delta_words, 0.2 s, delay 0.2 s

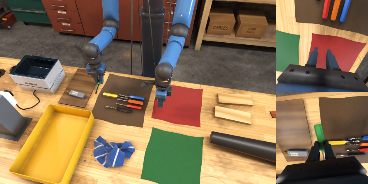R -256 832 754, 0 100 0, 99 1 -13, 20. L 86 828 592, 0 100 0, 25 0 97, 30. Camera 1799, -3 78 62, 100 4 0

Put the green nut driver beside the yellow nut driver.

R right 9 down 3 near 12 ccw 11 close 20 L right 0
